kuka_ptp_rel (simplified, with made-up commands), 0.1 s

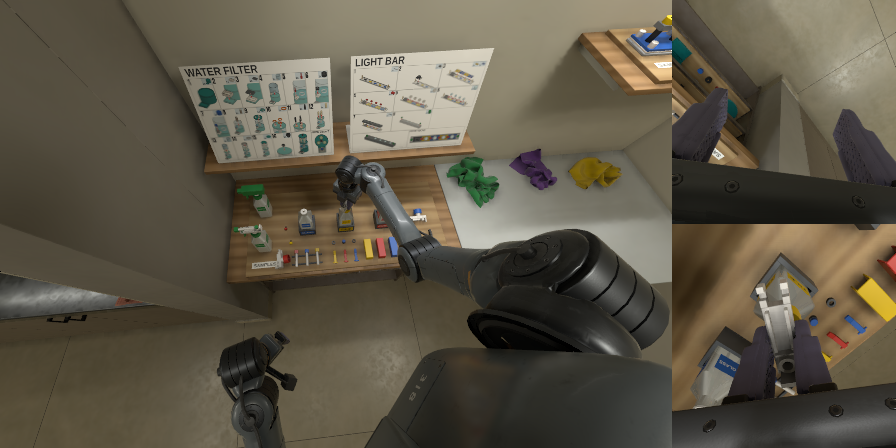R joints 16 10 28 69 -41 -88 -84, 479 -443 1054, 0 0 -100, -99 -10 0, 21. L joints -10 7 -31 120 3 -107 29, 310 91 1148, 0 0 -100, 0 100 0, 94. Torso joints 773. Base. Head -50 65. Camera 199 -47 1885, 28 -33 -90, -77 -64 0

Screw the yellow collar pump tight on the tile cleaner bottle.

R: PTP_REL {A1 -0.23, A2 -0.30, A3 -0.13, A4 0.31, A5 2.37, A6 -0.01, A7 2.85}
R: GRIP(13.0)
